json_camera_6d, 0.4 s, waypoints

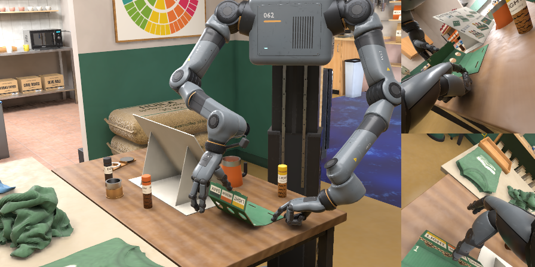R 40 189 1372, 24 88 42, -76 44 -48, 96, tips 17 -13 122, 29 106 123, 6 107 125, -13 40 67. L 284 292 1426, -27 90 34, 92 34 -19, 0, tips 35 -77 95, 30 -110 121, 6 -40 65, -13 -37 59. Base. Camera 1459, -3 -96 -26
{"right": {"position": [0.040, 0.189, 1.372], "rotation": [0.608, 0.202, -0.768, -0.757, 0.438, -0.484], "gripper": 0.096, "thumb": [0.017, -0.013, 0.122], "index": [0.029, 0.106, 0.123], "middle": [0.006, 0.107, 0.125], "ring": [-0.013, 0.040, 0.067]}, "left": {"position": [0.284, 0.292, 1.426], "rotation": [0.284, -0.261, 0.923, 0.921, 0.341, -0.187], "gripper": 0.000, "thumb": [0.035, -0.077, 0.095], "index": [0.030, -0.110, 0.121], "middle": [0.006, -0.040, 0.065], "ring": [-0.013, -0.037, 0.059]}, "base": [0.000, 0.000, 0.000]}

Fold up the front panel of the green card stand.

{"right": {"position": [0.085, 0.182, 1.404], "rotation": [0.614, 0.193, -0.765, -0.756, 0.423, -0.500], "gripper": 0.096, "thumb": [0.017, -0.013, 0.122], "index": [0.029, 0.106, 0.123], "middle": [0.006, 0.107, 0.125], "ring": [-0.013, 0.040, 0.067]}, "left": {"position": [0.291, 0.303, 1.428], "rotation": [0.294, -0.256, 0.921, 0.931, 0.295, -0.215], "gripper": 0.000, "thumb": [0.036, -0.078, 0.095], "index": [0.028, -0.089, 0.126], "middle": [0.006, -0.040, 0.066], "ring": [-0.013, -0.037, 0.059]}, "base": [0.000, 0.000, 0.001]}
